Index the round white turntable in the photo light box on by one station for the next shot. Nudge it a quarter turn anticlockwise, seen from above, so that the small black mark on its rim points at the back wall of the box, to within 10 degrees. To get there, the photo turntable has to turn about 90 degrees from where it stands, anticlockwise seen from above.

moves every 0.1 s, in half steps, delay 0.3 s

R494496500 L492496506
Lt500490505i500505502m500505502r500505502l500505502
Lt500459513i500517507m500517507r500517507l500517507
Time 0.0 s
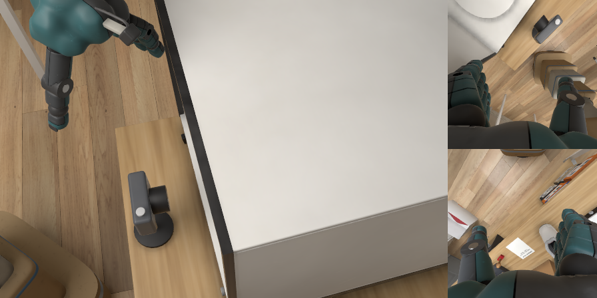C560 R442679240500600500555500583157t500404681i543593684m514593684r486593684l457593684e362634253 L442649370500600500444500417156t500597680i543407683m514407683r486407683l457407683e400578442

Lt500416511i500553513m500553513r500553513l500553513
Lt500382491i500567510m500567510r500567510l500567510
Lt500388474i500560504m500560504r500560504l500560504
Li500537499m500537499r500537499l500537499
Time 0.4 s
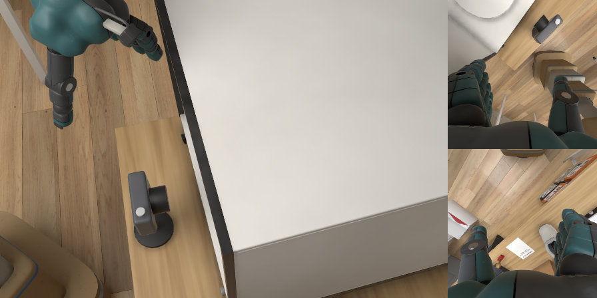C560 R442679240500600500555500583157t500404681i543593684m514593684r486593684l457593684e362634253 L442649370500600500444500417136t500579688i543417688m514417688r486417688l457417688e400579442

Li500507500m500507500r500507500l500507500
Lt500476486i500507499m500507499r500507499l500507499
Lt500483488i500517491m500519490r500519490l500517491
Lt500500494i500520472m500520474r500520474l500519472
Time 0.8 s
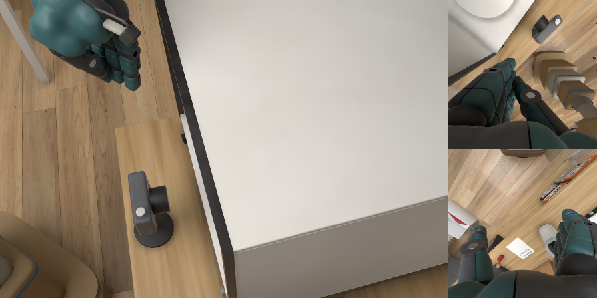C560 R442679240500600500555500583157t500404681i543593684m514593684r486593684l457593684e362634253 L442649370500600500444500417000t500486684i543474697m514474697r486474697l457474697e400579442

Lt500512496i500519454m500516454r500516454l500519454
Lt500515497i500515455m500513456r500513456l500515455
Lt500517501i500520463m500518467r500518467l500520463
Lt500517506i500521474m500515480r500515480l500520474
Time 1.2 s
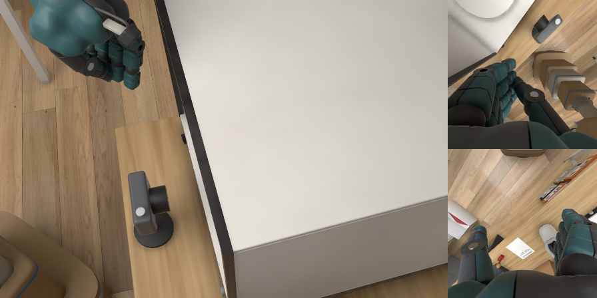C560 R442679240500600500555500583157t500404681i543593684m514593684r486593684l457593684e362634253 L442649370500600500444500417000t500484681i543475688m514474688r486474688l457475688e400579442

Lt500509502
Lt500507502i500503494m500501495r500501495l500503494
L493504502498502496500t500505502i500503495m500501496r500501496l500503495
L491520495498506493500
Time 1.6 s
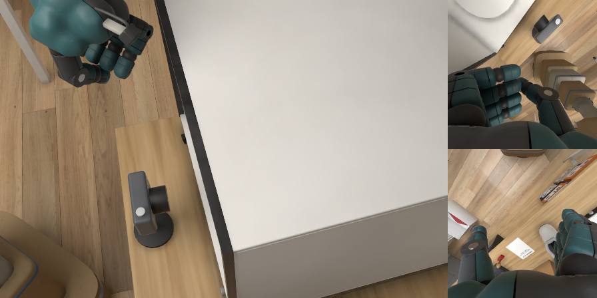C560 R442679240500600500555500583157t500404681i543593684m514593684r486593684l457593684e362634253 L442649370500600500444500417000t500496678i543488650m514488650r486488650l457488650e400579442

L495540485496510486500t500501501
L505558478493516481500t500500501m500500499r500500499
L521566476491518477500
L538568474491518474500
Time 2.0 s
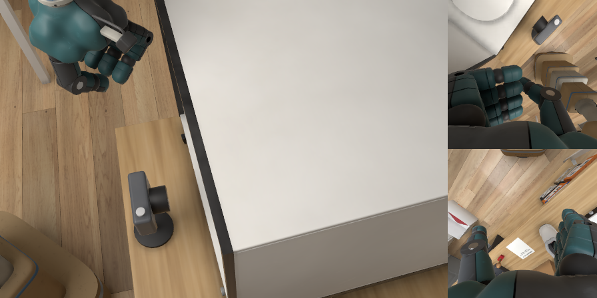C560 R442679240500600500556500583157t500404681i543593684m514593684r486593684l457593684e362634253 L441653368503600499442501419000t500501679i543490646m514490646r486490646l457490646e401580442

L552566479492516472500t500499500
L563564483494514471500m500501500r500501500
L567562489495512472500t500499500
L569560493497510473500
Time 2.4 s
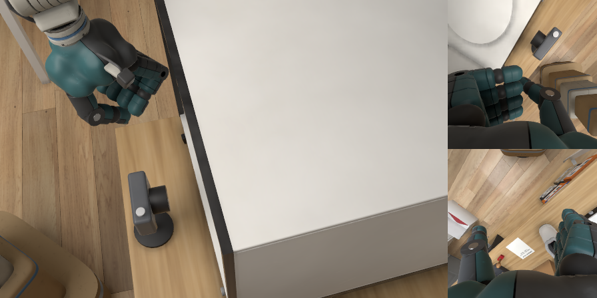C560 R442679240500600500555500583157t500404681i543593684m514593684r486593684l457593684e362634253 L449668362520598491432507427000t500501680i543490645m514490645r486490645l457490645e403604444

L571560500499508473500
L573562504500506476500
L571562506503504479500
L573562507504504480500
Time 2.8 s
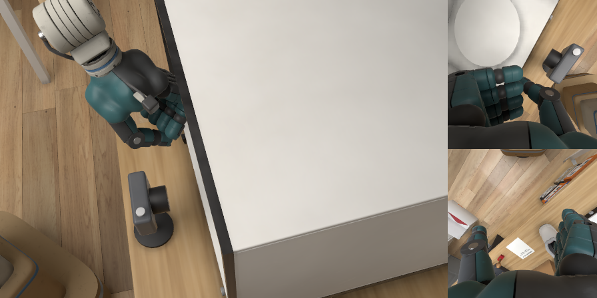C560 R442679240500600500555500583157t500404681i543593684m514593684r486593684l457593684e362634253 L465682359537592485428518433000t500501680i543491645m514491645r486491645l457491645e399632441

L571558503504504483500
L567554502503504484500
L558544500503502487500
L548534499502502491500
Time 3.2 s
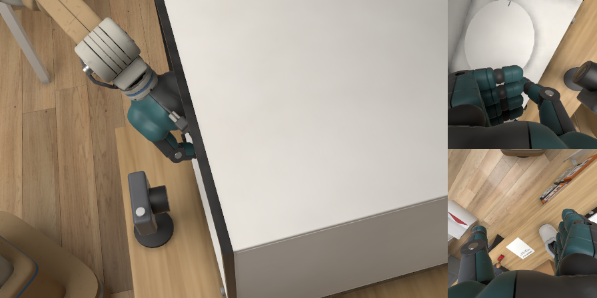C560 R442679240500600500555500583157t500404681i543593684m514593684r486593684l457593684e362634253 L482696360549586485429529436000t500500680i543491645m514491645r486491645l457491645e394652432

L534522500502502494500
L521512500502500494500
L510504501
L503500500
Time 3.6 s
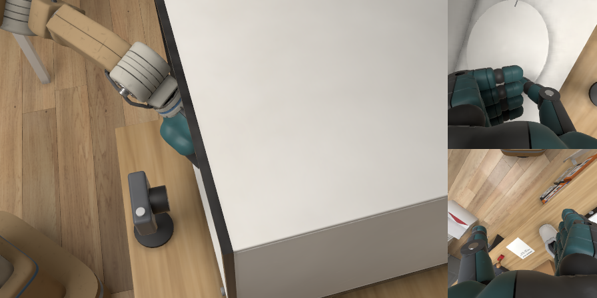C560 R442679240500600500555500583157t500404681i543593684m514593684r486593684l457593684e362634253 L495706360554583485429535439000t500500680i543491645m514491645r486491645l457491645e394661423

hold
hold
hold
hold
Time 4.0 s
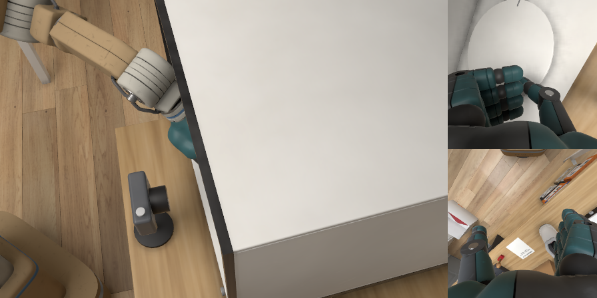C560 R442679240500600500556500583157t500404681i543593684m514593684r486593684l457593684e362634253 L497707360555582486430537439000t500500680i543491645m514491645r486491645l457491645e394663420

L497494500
L494490500
hold
hold
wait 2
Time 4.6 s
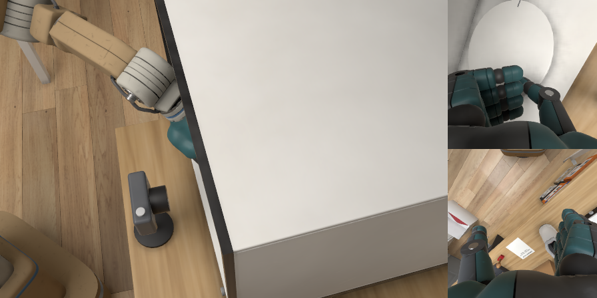C560 R442679240500600500555500583157t500404681i543593684m514593684r486593684l457593684e362634253 L497707360555582486430537439000t500500680i543491645m514491645r486491645l457491645e394663420

L497500500
L497506500
L497508500
L497508500
L497506500
L497506500
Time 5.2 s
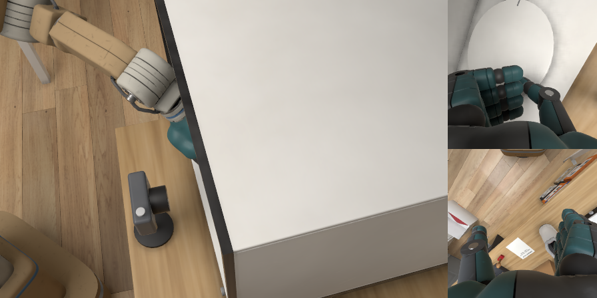C560 R442679240500600500555500583157t500404681i543593684m514593684r486593684l457593684e362634253 L497708360555582486430537439000t500500680i543491645m514491645r486491645l457491645e394663420

L497494500
Lt500502502
hold
Lt500501501
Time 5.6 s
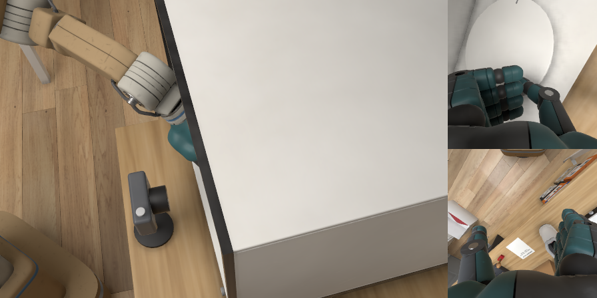C560 R442679240500600500556500583157t500404681i543593684m514593684r486593684l457593684e362634253 L497710360556582486430537439000t500498679i543491645m514491645r486491645l457491645e393664419

hold
hold
L497500500
L497504497
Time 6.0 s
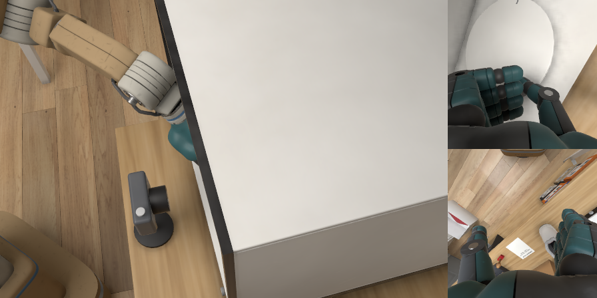C560 R442679240500600500555500583157t500404681i543593684m514593684r486593684l457593684e362634253 L497709360555582486430537439000t500500681i543491645m514491645r486491645l457491645e393664420

L495504485500504500500
L496504468500508500500t500502501
L500502448500514500500t500503501
L505502433499518502500t500504502
L514502428499518502500t500505502
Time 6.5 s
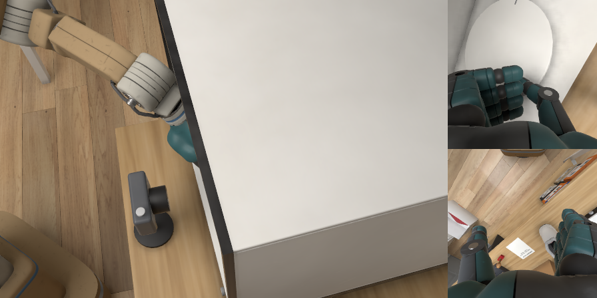C560 R442679240500600500556500583157t500404681i543593684m514593684r486593684l457593684e362634253 L497709359555582485429537440000t500498680i543491645m514491645r486491645l457491645e393665419

L523502430500518500500
R494496500 L534502437500520500500t500506503
L542502442499520502500
L550502451499518502500t500507503
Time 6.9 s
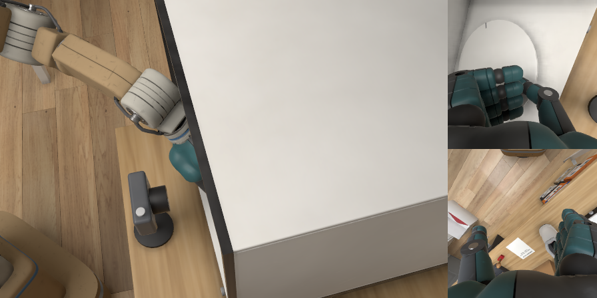C560 R442679240500600500555500583157t500404681i543593684m514593684r486593684l457593684e362634253 L498710345553582478423537448000t500497679i543491645m514491645r486491645l457491645e396668409

L555502458500518500500t500507504
L556502469500516500500t500508504
L551502478500514500500
L537504487500512500500t500509504
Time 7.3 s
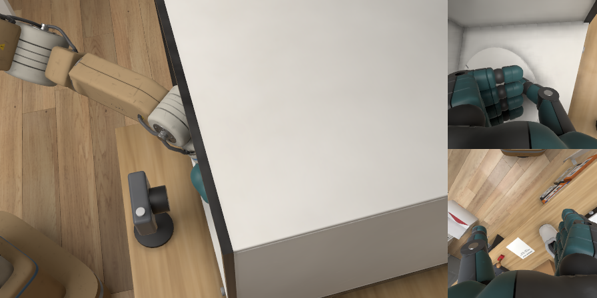C560 R442679240500600500555500583157t500404681i543593684m514593684r486593684l457593684e362634253 L508709332550582471416537460000t500497679i543491645m514491645r486491645l457491645e405667396

L521504494t500510504
L507504498500502500500
L498504499t500510505
Lt500510505
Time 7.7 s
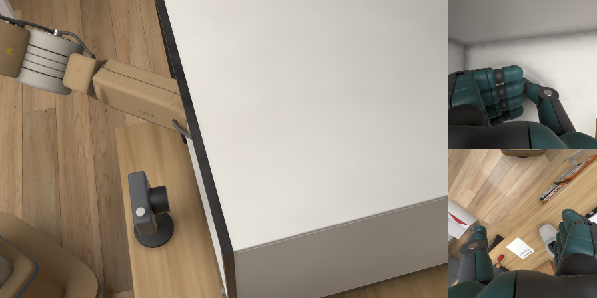C560 R442679240500600500555500583157t500404681i543593684m514593684r486593684l457593684e362634253 L520709327546582466412537470000t500497679i543491645m514491645r486491645l457491645e414660387

hold
L493504499t500510504
L493496499
L493486499
L483480498497496500500
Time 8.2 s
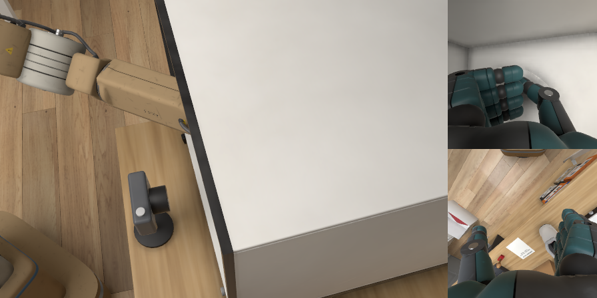C560 R442679240500600500556500583157t500404681i543593684m514593684r486593684l457593684e362634253 L522709327547581465412538471000t500500680i543491645m514491645r486491645l457491645e415659386

L467474498494490495500t500505502
L445462503494484489500t500496499
L427450508492480488500t500493497
L421440519491480489500
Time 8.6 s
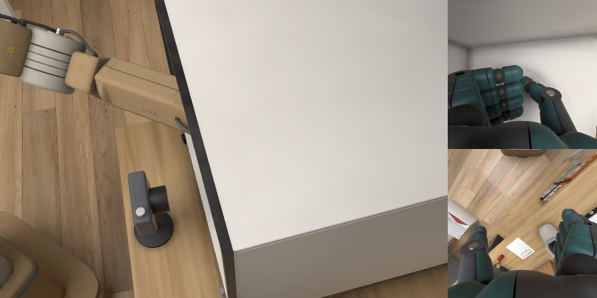C560 R442679240500600500556500583157t500404681i543593684m514593684r486593684l457593684e362634253 L520707327547581465413537468000t500507683i543491645m514491645r486491645l457491645e414660387

L420438529492484491500t500495498
L423438534494488492500
L423438537495490496500
L419440536497492497500
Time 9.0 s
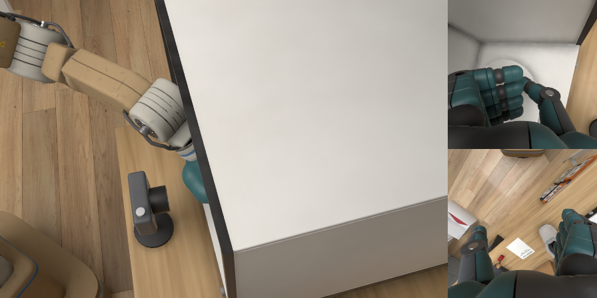C560 R442679240500600500556500583157t500404681i543593684m514593684r486593684l457593684e362635253 L504696330559574468422542454000t500502681i543491645m514491645r486491645l457491645e403667399

L414444532497494497500
L410450525498496499500
L408456515500498500500
L417468505500498500500
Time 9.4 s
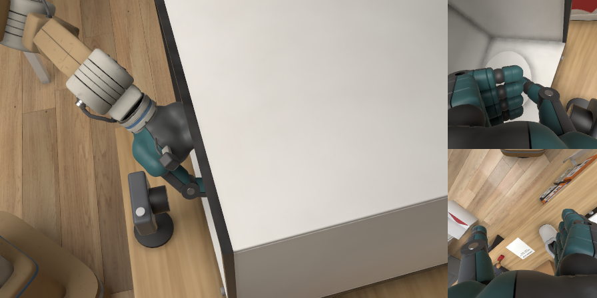C560 R442679240500600500556500583157t500404681i543593684m514593684r486593684l457593684e362634253 L487683338565570470428544446000t500500681i543491645m514491645r486491645l457491645e395665416

L430478498500498500500
L450486494500498500500
L468492494500498500500
L484496497
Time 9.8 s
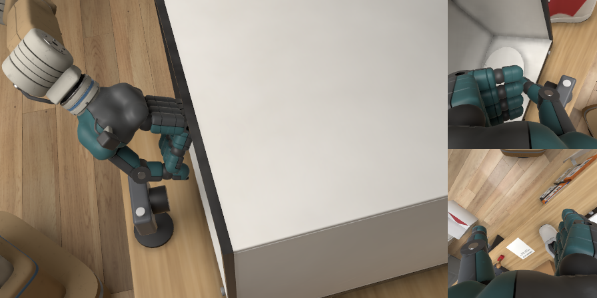C560 R442679240500600500555500583157t500404681i543593684m514593684r486593684l457593684e362634253 L469676341566569471430544444000t500500681i543491645m514491645r486491645l457491645e389661428

hold
L497496500
hold
hold
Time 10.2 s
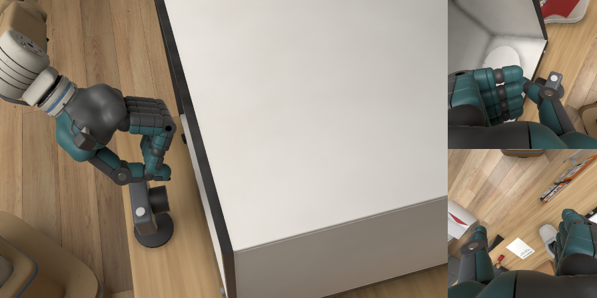C560 R442679240500600500555500583157t500404681i543593684m514593684r486593684l457593684e362634253 L463675340567569472431544443000t500500681i543491645m514491645r486491645l457491645e386664426

hold
hold
hold
hold
